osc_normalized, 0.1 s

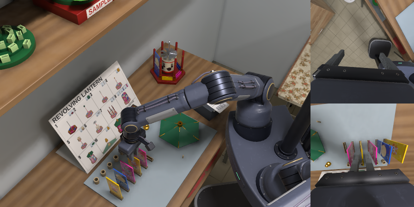R 571 -67 160, 0 0 -100, 68 73 0, 18. L 373 429 374, 0 0 -100, 0 -100 0, 110. Base. Camera 603 616 1257, -11 -64 -76, -99 15 1

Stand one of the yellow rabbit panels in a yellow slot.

[-0.004, -0.001, -0.035, 0.000, 0.000, 0.000, 0.68, 0.000, 0.000, 0.000, 0.000, 0.000, 0.000, -1.00, 0.000, 0.000, 0.000]
